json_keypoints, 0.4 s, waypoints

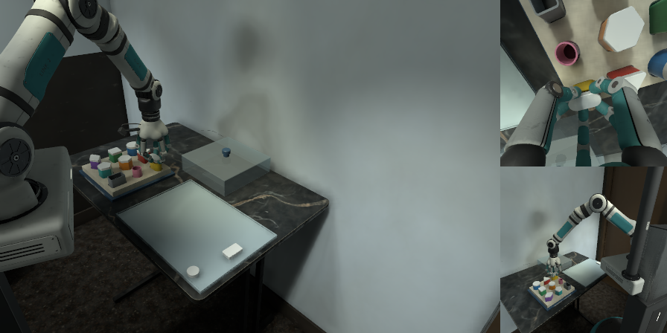R 408 461 828, -1 0 -100, 78 62 -1, 29, tips 0 -19 146, 27 -9 145, 16 23 146, -12 15 146, -29 -10 146. Base. Camera 255 -662 1455, 37 77 -51, 91 -41 4
{"arm": {"points": [410.0, 461.0, 948.2, 389.2, 446.3, 828.5, 427.4, 476.6, 828.0], "thumb": [0.0, -19.4, 145.6], "index": [27.0, -9.4, 145.2], "middle": [16.2, 23.1, 145.8], "ring": [-11.8, 15.5, 145.8], "little": [-29.4, -10.0, 145.6]}, "base": [0.0, 0.0, 0.000]}

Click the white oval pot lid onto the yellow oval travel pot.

{"arm": {"points": [408.3, 461.2, 940.2, 394.5, 450.9, 820.2, 421.1, 472.3, 820.2], "thumb": [0.0, -10.1, 140.7], "index": [14.9, -4.6, 140.0], "middle": [10.2, 11.4, 140.8], "ring": [-6.6, 1.8, 137.9], "little": [-16.8, -5.7, 139.9]}, "base": [0.0, 0.2, -0.001]}
